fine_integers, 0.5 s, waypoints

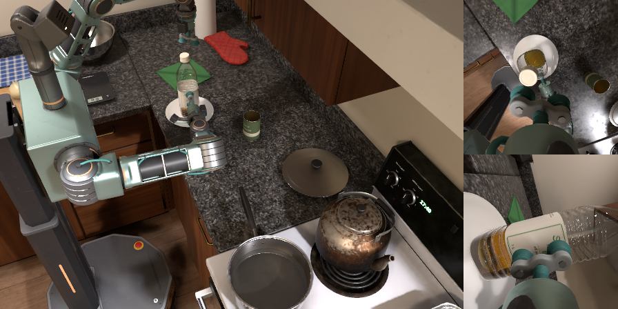R 515 214 99, 14 99 0, -1 0 100, 0. L 536 235 340, 1 1 -100, 71 -70 0, 40. Camera 142 -1113 1192, 27 64 -72, 92 -39 0
51536,21370,9884,1481,21414,21435,0,53580,23505,34019,-28909,-12163,-149,4000

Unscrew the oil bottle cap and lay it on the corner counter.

51525,20289,10084,1475,21414,21453,0,53600,21977,34419,-28906,-12139,-163,4000
